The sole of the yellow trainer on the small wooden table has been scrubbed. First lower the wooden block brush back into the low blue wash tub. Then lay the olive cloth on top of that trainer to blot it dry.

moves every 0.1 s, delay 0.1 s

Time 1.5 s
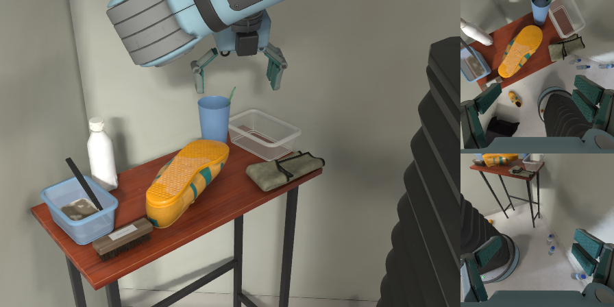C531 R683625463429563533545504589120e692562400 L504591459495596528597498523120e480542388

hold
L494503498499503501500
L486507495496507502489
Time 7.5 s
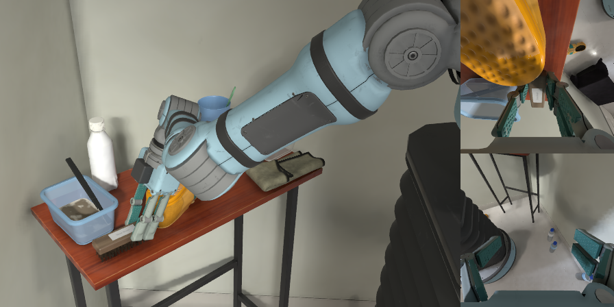C531 R683659463429563533545504589120e692595400 L458656442463591482561509421032e492591395

hold
L499488500
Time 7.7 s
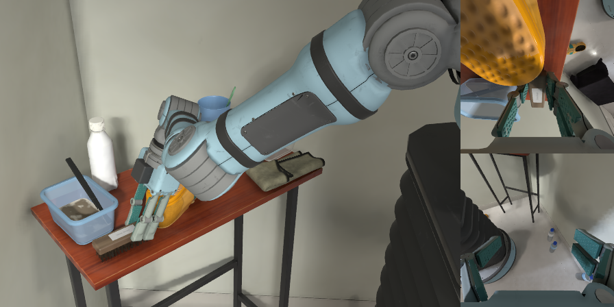C531 R683659463429563533545504589120e692595400 L458656442464591482561509421032e492591395

L498474498499501500500
L495461493496504501500
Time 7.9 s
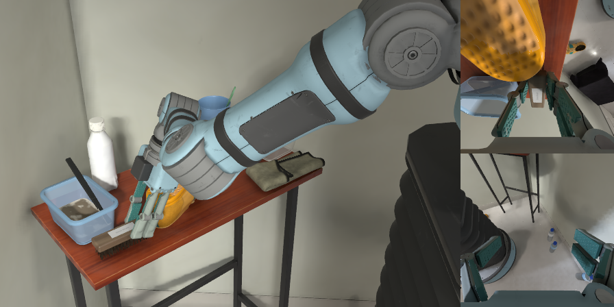C531 R683659463429563533545504589120e692595400 L457651442463591483560510421032e490588393

L491456488491508502500
L487460485487514502500
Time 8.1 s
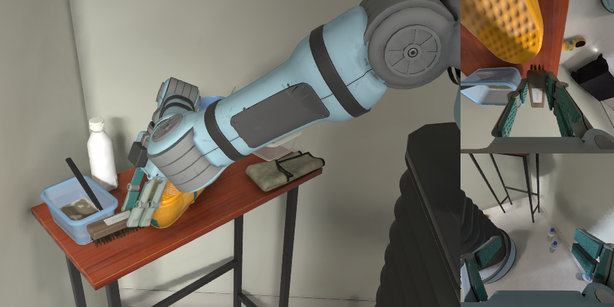C531 R683659463429563533545504589120e692595400 L456642440460590481556507417032e485583391

L485471485485518501500
L484481487485520500500
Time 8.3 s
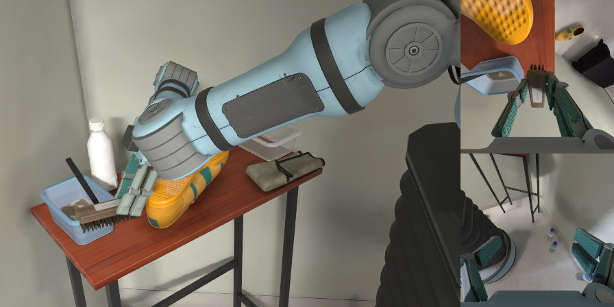C531 R683659462429563533545504589120e692595400 L453635437457587477544498410032e482578390

L484488490486520500500
L484492493488522498500
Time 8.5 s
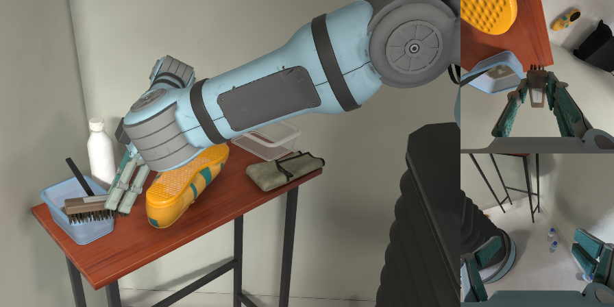C531 R683659463429563533545504589120e692595400 L450633435454585475531489406032e480575390

L484495496490522497500
L484497501492523495500
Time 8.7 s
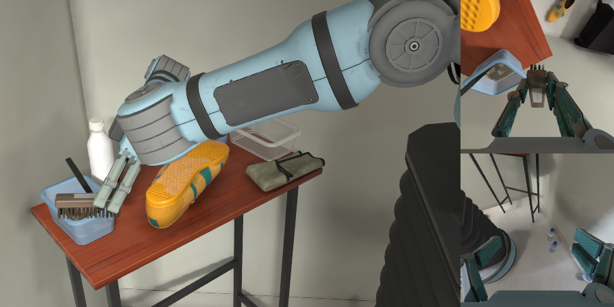C531 R683659463429563533545504589120e692595400 L446632434452585476515481403032e479572388

L484499504495523494500
L484500508498523493500
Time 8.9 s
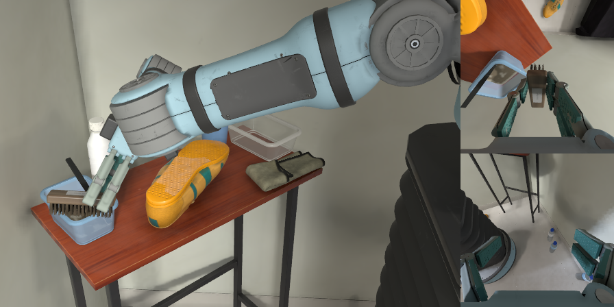C531 R683659463429563533545504589120e692595400 L443632434453586480497476403032e477568387

L486501511501523492500
L487501514503523492500
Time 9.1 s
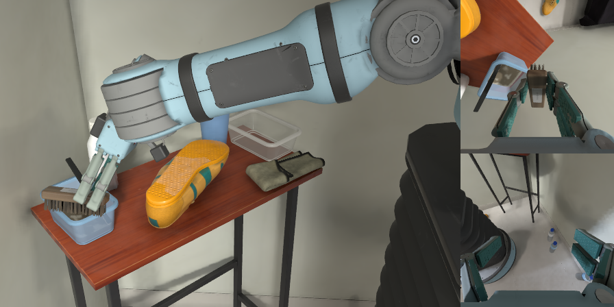C531 R683659463429563533545504589120e692595400 L440632436455588488480477405032e475562387

L488500517505523492500
L489499520507522492500
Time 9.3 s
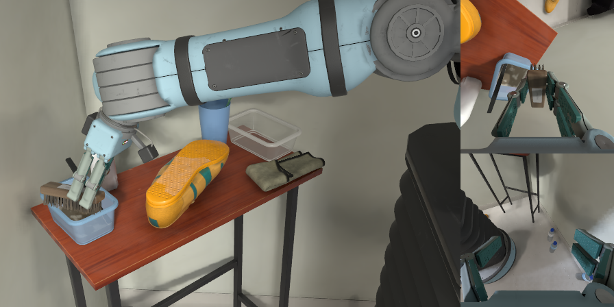C531 R683659463429563533545504589120e692595400 L437632439459591498463481409032e473555387

L490499522507521492500
L492498521507520494500
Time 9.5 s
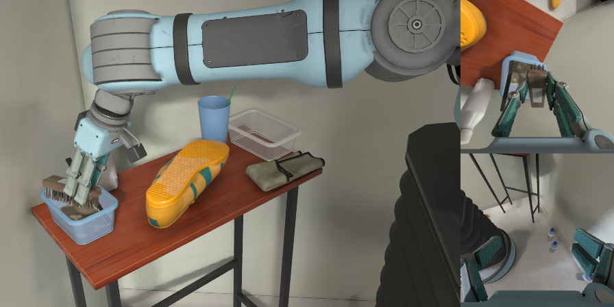C531 R683659463429563533545504589120e692595400 L435632443465593508449488415032e473551388

L494499518507518496500
L495499513505516497500
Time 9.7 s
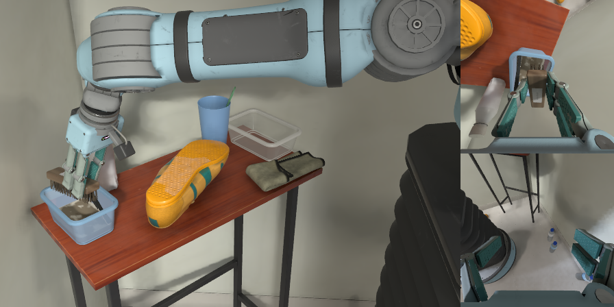C531 R683659463429563533545504589120e692595400 L433632447469594517437493422032e473550389

L497499509503512498500
L499500505
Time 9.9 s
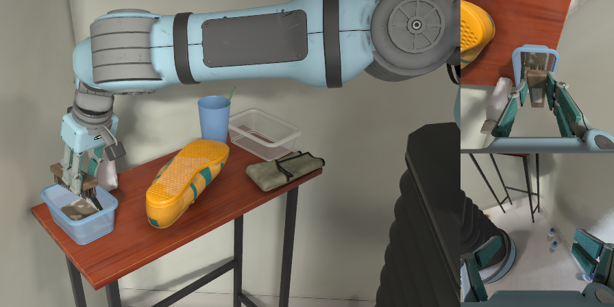C531 R683659463429563533545504589120e692595400 L433632449473594521430496429032e473552388

hold
R500500500
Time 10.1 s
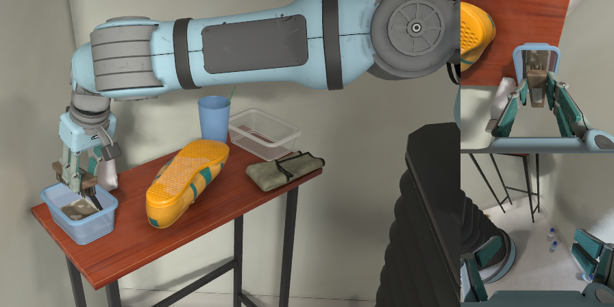C531 R683659463429563533545504589120e692595400 L433632450473594522429496430032e473553388

hold
L500501500
L500509500500501500500
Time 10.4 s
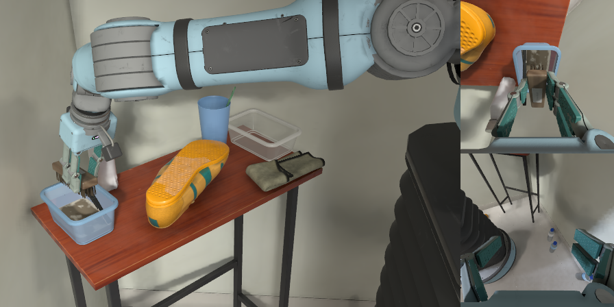C531 R683659463429563533545504589120e692595400 L433632450473594522429496429032e473554388

L500518500
L500526500
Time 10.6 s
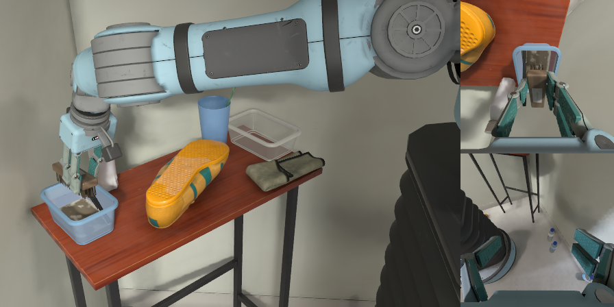C531 R683659463429563533545504589120e692595400 L433634449474594522429497430032e475560387

L500528501
L501527501
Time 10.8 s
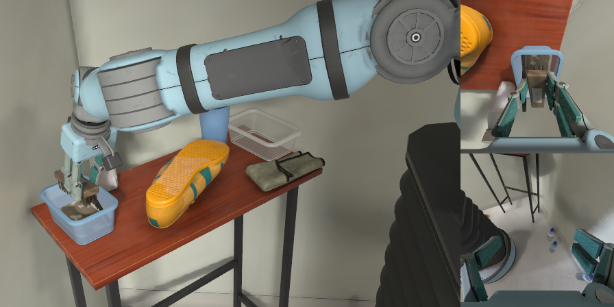C531 R683659463429563533545504589120e692595400 L433640449474594522428497430032e477568388

L501524501
L502520500
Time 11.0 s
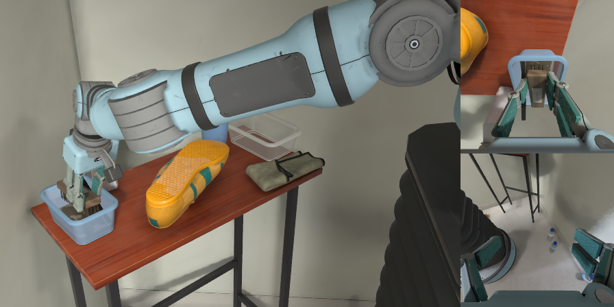C531 R683659463429563533545504589120e692595400 L433645450474594522428497430032e479573389

L501516500
L500513500500501501500
